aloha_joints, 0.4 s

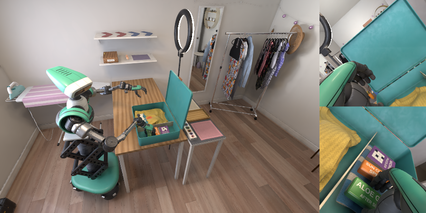R joints 62 33 -68 87 32 -67 56, 604 -113 831, 0 1 -100, 100 -2 0, 51, tips 15 13 125, 21 79 126, 4 79 125, -13 80 122, -28 82 109. L joints 63 43 -43 117 24 -76 49, 600 148 1115, 51 -2 -86, -86 4 -51, 53, tips 15 -13 124, 21 -81 125, 4 -81 125, -13 -81 121, -27 -83 109. Torso joints 258. Base. Camera 394 -1147 1895, 23 78 -58, 96 -27 2
[1.108, 0.754, -0.752, 2.036, 0.413, -1.333, 0.854, 0.55, 0.015, -0.013, 0.124, 0.021, -0.081, 0.125, 0.004, -0.081, 0.125, -0.013, -0.081, 0.121, -0.027, -0.083, 0.109, 1.080, 0.573, -1.184, 1.523, 0.555, -1.173, 0.983, 0.53, 0.015, 0.013, 0.125, 0.021, 0.079, 0.126, 0.004, 0.079, 0.125, -0.013, 0.080, 0.122, -0.028, 0.082, 0.109, 0.258, 0.000, 0.000, 0.000]

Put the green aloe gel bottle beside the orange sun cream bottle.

[1.106, 0.754, -0.752, 2.036, 0.412, -1.331, 0.855, 0.55, 0.015, -0.012, 0.124, 0.021, -0.081, 0.125, 0.004, -0.081, 0.125, -0.013, -0.081, 0.121, -0.027, -0.083, 0.109, 1.127, 0.593, -1.179, 1.570, 0.600, -1.228, 0.978, 0.53, 0.015, 0.014, 0.125, 0.021, 0.080, 0.126, 0.004, 0.081, 0.125, -0.013, 0.080, 0.122, -0.027, 0.082, 0.109, 0.258, 0.000, 0.000, 0.000]
